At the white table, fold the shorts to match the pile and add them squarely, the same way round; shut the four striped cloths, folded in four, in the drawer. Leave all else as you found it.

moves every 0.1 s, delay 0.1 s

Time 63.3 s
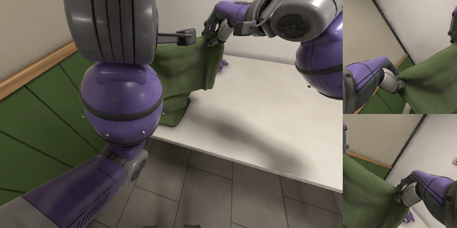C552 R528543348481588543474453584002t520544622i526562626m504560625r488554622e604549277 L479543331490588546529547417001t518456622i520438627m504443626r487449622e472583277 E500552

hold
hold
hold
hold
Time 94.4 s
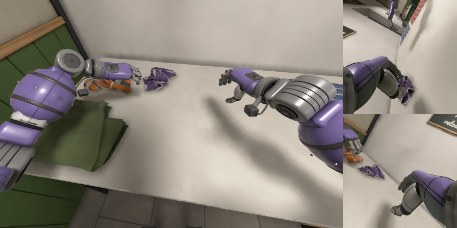C552 R548579336489591541476458587050t515514625i521580625m504580625r488580621e612569246 L459592363516585551403523492028t515474624i521431626m504430626r488430621e409572271 E500552

L506510510504514508500t500499500r500501500
L506510511504513508500t500498500i500502500m500502500r500501500
L506510511505513508500t500495499i500503499r500501500
L506511511505513508500t500499500i500501500
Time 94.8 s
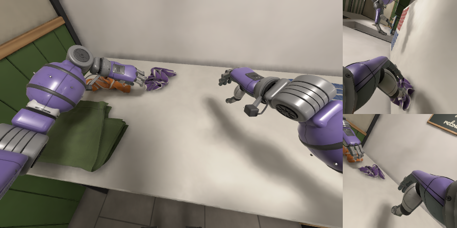C552 R548579336489591541476458587050t515514625i521580625m504580625r488580621e612569246 L461597368517583553402511514026t515474624i521432626m504432625r488432621e415569279 E500552

L506515512503510507500
L505520513502507505500
L504521511501504502500
L503518508
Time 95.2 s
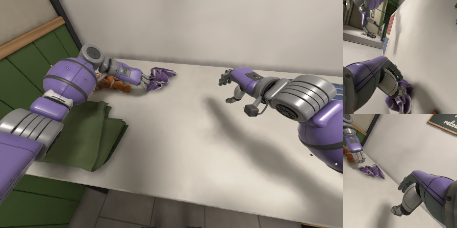C552 R548579336489591541476458587050t515514625i521580625m504580625r488580621e612569246 L464603373517582554404501530024t515472624i521433626m504433625r488433621e423565286 E500552

L501510505
hold
hold
hold
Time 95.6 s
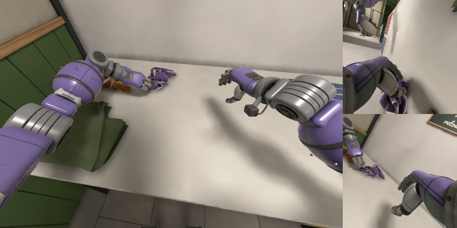C552 R548579336489591541476458587050t515514625i521580625m504580625r488580621e612569246 L464608376518582554405500531024t515473624i521433626m504433625r488433621e427564288 E500552

hold
hold
L501503502
L502507504
L503510507
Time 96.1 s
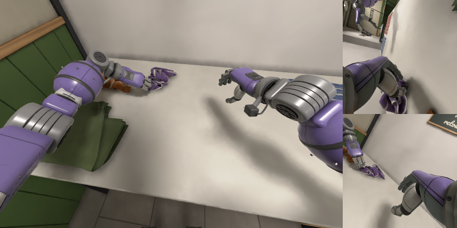C552 R548579336489591541476458587050t515514625i521580625m504580625r488580621e612569246 L465609376518582554405500531024t515473624i521433626m504433625r488433621e427564288 E500552

L502511509t500499500i500502500m500502500r500502500
L502510508t500495499i500504499
L502507505t500499500i500501500
L501504502
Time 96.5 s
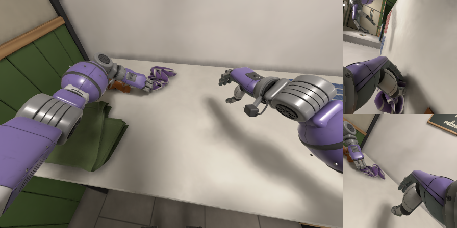C552 R548579336489591541476458587050t515514625i521580625m504580625r488580621e612569246 L466614379518582554405501531019t515470624i521436625m504435625r488434621e433561292 E500552

Li500499500
hold
Lt500498500i500503500m500503500r500502500
Lt501496499i500503499m500501499r500506500
Lt502484495i500509497m500504498r500506500
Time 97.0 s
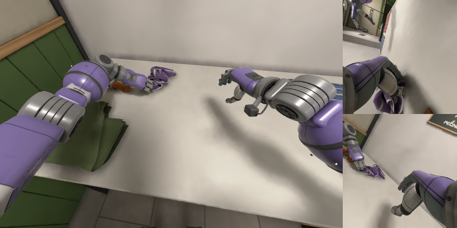C552 R548579336489591541476458587050t515514625i521580625m504580625r488580621e612569246 L466614380518582554405500531018t515470624i521437625m504437625r488436621e435560293 E500552

Lt500497500i500501500m500501500r500502500
Lt501490497i500505499m500503499r500503500
Lt502484493i499510497m500506498
Lt499502501i500499501m500499501r499500500
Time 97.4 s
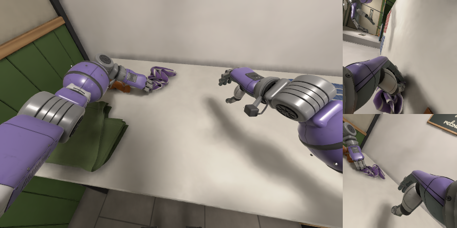C552 R548579336489591541476458587050t515514625i521580625m504580625r488580621e612569246 L466614380518582554405500531003t516459621i521443624m504440624r488441621e435560293 E500552

Lt500494498i500504499m500501500r500501500
Lt502479490i500513494m500506498r500502500
Lt503474487i499516493m500509497r500503500
Lt504475486i499517493m500508497
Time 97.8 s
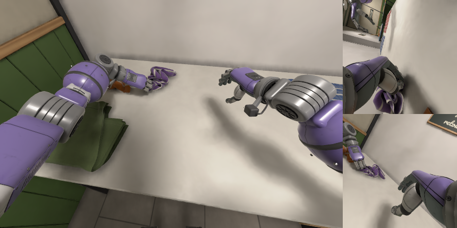C552 R548579336489591541476458587050t515514625i521580625m504580625r488580621e612569246 L466614380518582554405500531000t515454620i521444624m504443623r488443621e435560293 E500552

Lt506475485i499519491m501508496r500502500
Lt506474484i498520490m501509496r500502500
Lt507474484r500502500
Li501521491
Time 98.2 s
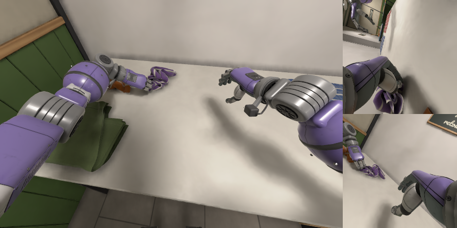C552 R548579336489591541476458587050t515514625i521580625m504580625r488580621e612569246 L466614380518582554405500531000t514452619i520444624m504445623r487446621e435560293 E500552

Lt506474484m500508497r500501500
Lt506473483r500501500
Lt506472483i497521490m500508497r500502500
hold
Lt506471482i497522489r500502500
Lm502508496
Lt506471482
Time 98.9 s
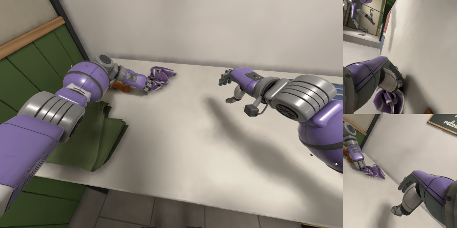C552 R548579336489591541476458587050t515514625i521580625m504580625r488580621e612569246 L466614380518582554405500531000t514452620i522445624m503448623r487449622e435560293 E500552

hold
hold
L500498499
L499494498
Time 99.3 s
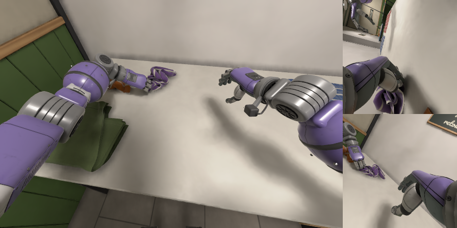C552 R548579336489591541476458587050t515514625i521580625m504580625r488580621e612569246 L466614380518582554405500531000t515452621i522445625m505448623r487449621e435560293 E500552

L499489495
L499485493
L499484492
L499483492
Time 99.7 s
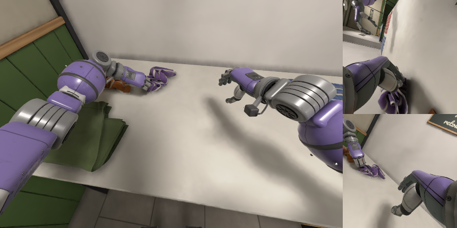C552 R548579336489591541476458587050t515514625i521580625m504580625r488580621e612569246 L465609377518582554405500531000t515452621i522445625m505448623r487449621e430563290 E500552

L499483493500500500500
L499483493
L499486493
L499489495
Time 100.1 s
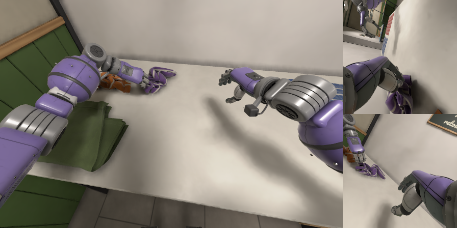C552 R548579336489591541476458587050t515514625i521580625m504580625r488580621e612569246 L465602374517582555405500530000t515452621i522445625m505448623r487449621e424564287 E500552

L499493497
hold
hold
hold
hold
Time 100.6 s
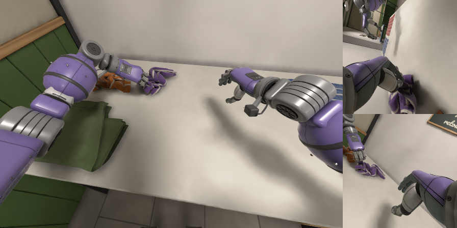C552 R548579336489591541476458587050t515514625i521580625m504580625r488580621e612569246 L465599373517582554405500530000t515452621i522445625m505448623r487449621e422565286 E500552

L502493500500499499500
L504485499499498497500
L506476498499498495500
L507470497499497494500e493494500
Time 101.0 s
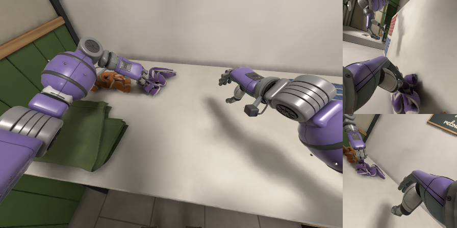C552 R548579336489591541476458587050t515514625i521580625m504580625r488580621e612569246 L466595373519582554404503529000t515452621i522445625m505448623r487449621e422564286 E500552

L507467497498496494500
L507467497498496493500
L508467497498496493500
L508467497498496493500
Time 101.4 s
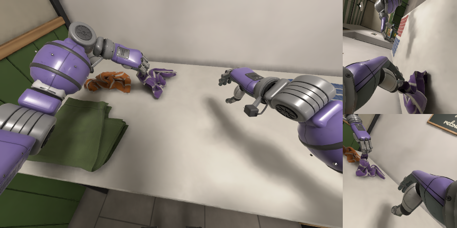C552 R548579336489591541476458587050t515514625i521580625m504580625r488580621e612569246 L469581371524581553404513523000t515452621i522445625m505448623r487449621e420562286 E500552

L508466497499497493500
L508467497499497494500
L508467497498496494500
L508468497498496493500
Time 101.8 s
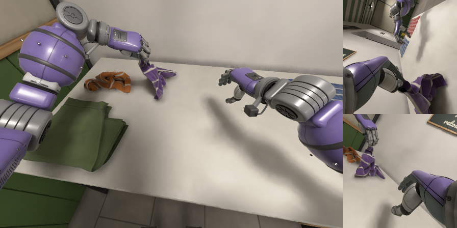C552 R548579336489591541476458587050t515514625i521580625m504580625r488580621e612569246 L473566370529580553404523517000t515452621i522445625m505448623r487449621e419560287 E500552

L509468495499497493500
L510468494499497493500
L510469493499497494500t506471481
L511469491498497494500
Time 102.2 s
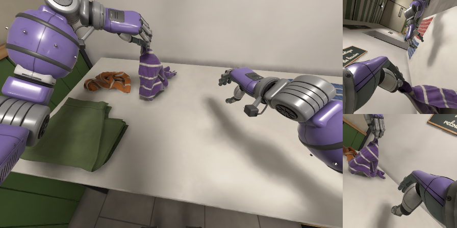C552 R548579336489591541476458587050t515514625i521580625m504580625r488580621e612569246 L477552368534578553406533512000t515451621i522445625m505448623r487449621e419557288 E500552

L511469491498496493500e497494502
L511469491499496493500e497494502
L511470491499497493500e500494502
L511469491499497493500
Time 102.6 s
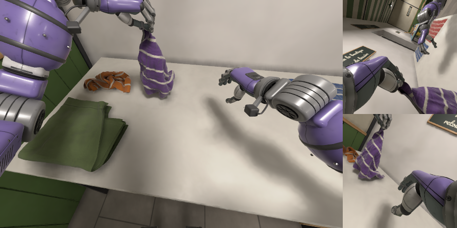C552 R548579336489591541476458587050t515514625i521580625m504580625r488580621e612569246 L482538364538576553409542506000t514451621i523445625m505448623r487449621e418554289 E500552

L511469491499497493500
L511469491498497493500
L512469491498497493500
L512470491499497494500
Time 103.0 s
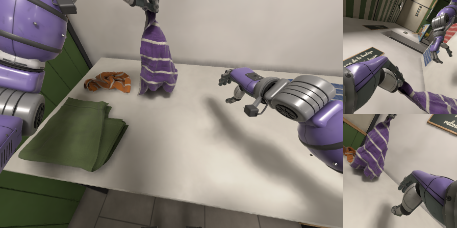C552 R548579336489591541476458587050t515514625i521580625m504580625r488580621e612569246 L488525360544573553414551500000t514451621i523445625m505448623r487449621e419552290 E500552

L511470489499497494500
L511470487499497493500
L512472486499497493500
L512472484499497493500
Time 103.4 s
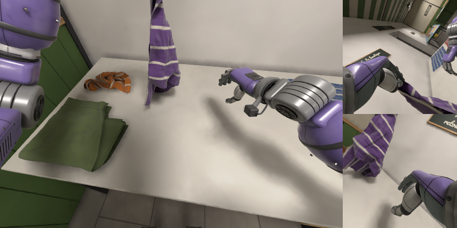C552 R548579336489591541476458587050t515514625i521580625m504580625r488580621e612569246 L493512355548569554419559495000t514451621i523445625m505448623r487449621e421548292 E500552

L512472483499497493500
L512472483499497494500
L512473484499496494500
L512474484499496494500
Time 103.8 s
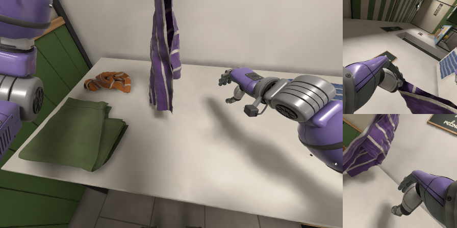C552 R548579336489591541476458587050t515514625i521580625m504580625r488580621e612569246 L498499348551565555426566491000t514451620i522445625m505448623r487449621e422544294 E500552

L510478487500498494500
L507485491500499496500i497523489
L503492495500499498500
hold
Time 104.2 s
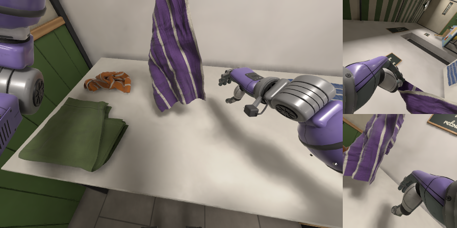C552 R548579336489591541476458587050t515514625i521580625m504580625r488580621e612569246 L502491343554562557431571488000t514451621i522445625m505448623r487449621e424541296 E500552

Lr500501500
Li498524488m500509496
hold
Lt506470481
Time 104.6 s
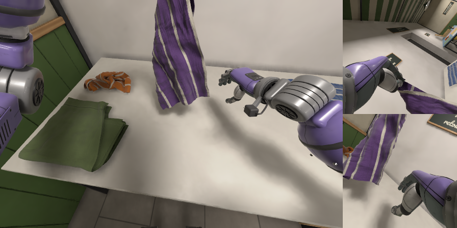C552 R548579336489591541476458587050t515514625i521580625m504580625r488580621e612569246 L502491343554562557431571488000t514451621i521445625m505448623r487450622e424540296 E500552

hold
hold
hold
hold
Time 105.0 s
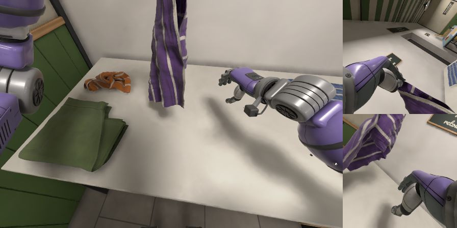C552 R548579336489591541476458587050t515514625i521580625m504580625r488580621e612569246 L502491343554562557431571488000t514451621i522445625m505448624r487450621e424540296 E500552

hold
hold
hold
hold
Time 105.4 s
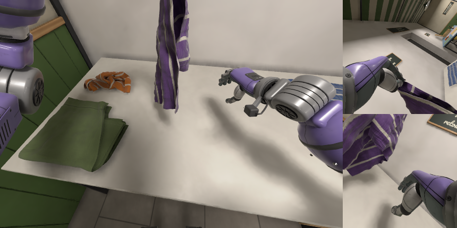C552 R548579336489591541476458587050t515514625i521580625m504580625r488580621e612569246 L502491343554562557431571488000t514451621i522445625m505448624r487450621e424540296 E500552

hold
hold
hold
hold
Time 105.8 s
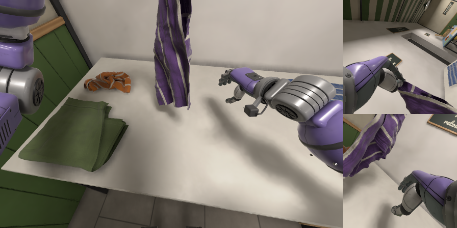C552 R548579336489591541476458587050t515514625i521580625m504580625r488580621e612569246 L502491343554562557431571488000t514451621i522445625m505448624r487450621e424540296 E500552

hold
hold
hold
hold
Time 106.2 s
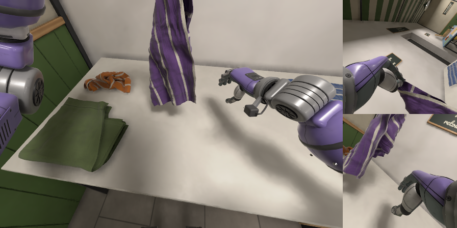C552 R548579336489591541476458587050t515514625i521580625m504580625r488580621e612569246 L502491343554562557431571488000t514451621i522445625m505448624r487450621e424540296 E500552

hold
hold
hold
hold
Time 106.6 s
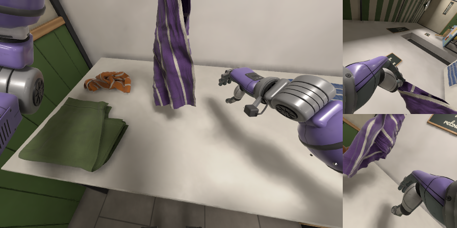C552 R548579336489591541476458587050t515514625i521580625m504580625r488580621e612569246 L502491343554562557431571488000t514451621i522445625m505448624r487450621e424540296 E500552

hold
hold
hold
hold
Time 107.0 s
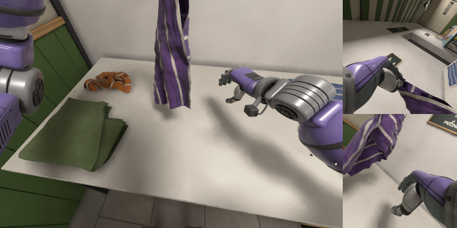C552 R548579336489591541476458587050t515514625i521580625m504580625r488580621e612569246 L502491343554562557431571488000t514451621i522445625m505448624r487450621e424540296 E500552

hold
hold
hold
hold
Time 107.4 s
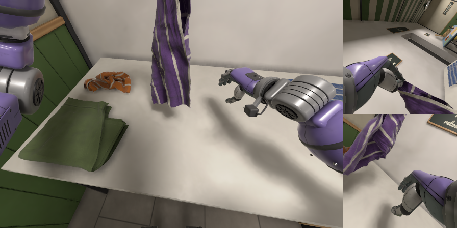C552 R548579336489591541476458587050t515514625i521580625m504580625r488580621e612569246 L502491343554562557431571488000t514451621i522445625m505448624r487450621e424540296 E500552

hold
hold
hold
hold
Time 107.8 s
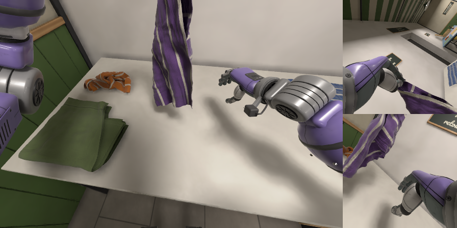C552 R548579336489591541476458587050t515514625i521580625m504580625r488580621e612569246 L502491343554562557431571488000t514451621i522445625m505448624r487450621e424540296 E500552

hold
hold
hold
hold
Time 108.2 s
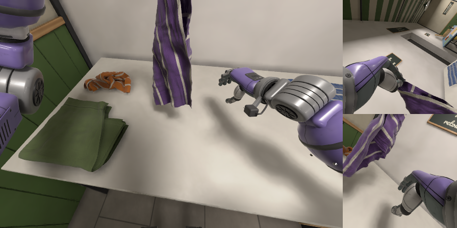C552 R548579336489591541476458587050t515514625i521580625m504580625r488580621e612569246 L502491343554562557431571488000t514451621i522445625m505448624r487450621e424540296 E500552

hold
hold
hold
hold
